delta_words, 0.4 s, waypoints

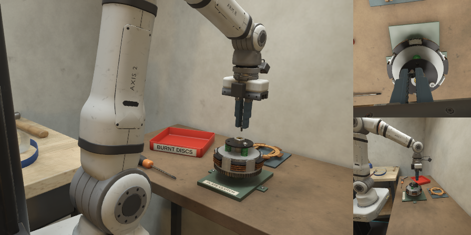R 181 226 781, 0 100 0, 76 0 -66, 10. Camera 384, 0 26 96, 100 -2 0

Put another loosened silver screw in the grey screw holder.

R left 145 down 17 away 68 tipaway 0 close 10
